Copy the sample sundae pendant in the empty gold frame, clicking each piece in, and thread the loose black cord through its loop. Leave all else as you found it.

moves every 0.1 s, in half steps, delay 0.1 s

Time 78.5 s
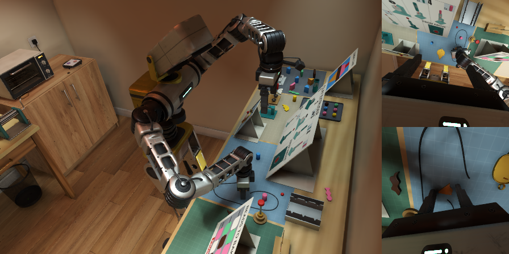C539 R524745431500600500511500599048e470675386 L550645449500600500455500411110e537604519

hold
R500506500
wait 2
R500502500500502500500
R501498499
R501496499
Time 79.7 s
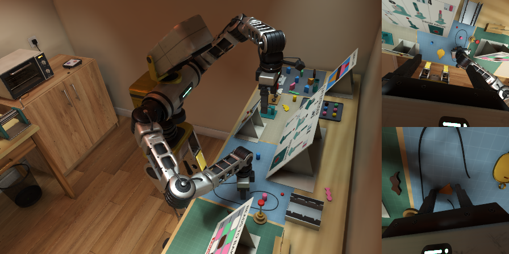C539 R525744431500600500512500599048e470675386 L550645449500600500455500411110e537604519

R500500500500500500460
R500500500500500500490
R500500500500500500490
R500500500500500500490
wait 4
R499486501500510500500
R500470503500522500500
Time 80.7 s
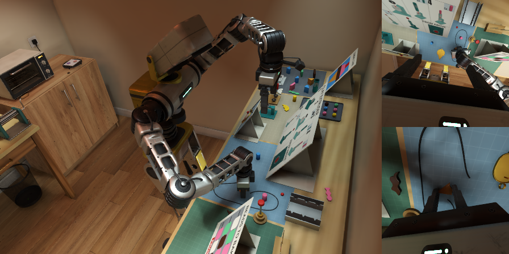C539 R524744431500600500513500599033e470675386 L550645449500600500455500411110e537604519

R498456510500540500500
R495450521500554500500
R492456532500562500500
R489470544500566500500
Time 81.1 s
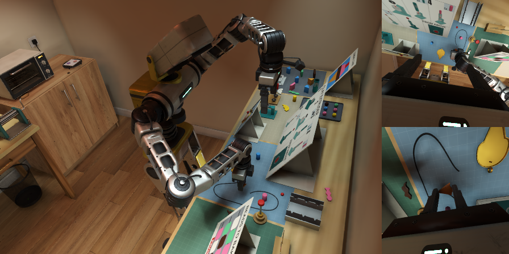C539 R524734434500600500545500589033e470673386 L550645449500600500455500411110e537604519

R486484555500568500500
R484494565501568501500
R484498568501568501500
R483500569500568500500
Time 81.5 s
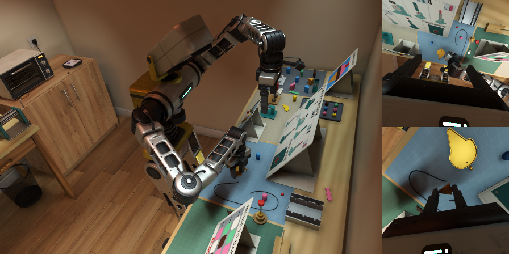C539 R521731447500600500583500556033e475676389 L550645449500600500455500411110e537604519

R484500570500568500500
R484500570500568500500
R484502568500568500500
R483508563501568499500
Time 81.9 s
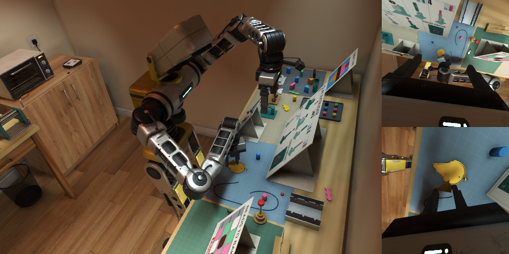C539 R517731462500600500600500507023e482682397 L550645449500600500455500411110e537604519

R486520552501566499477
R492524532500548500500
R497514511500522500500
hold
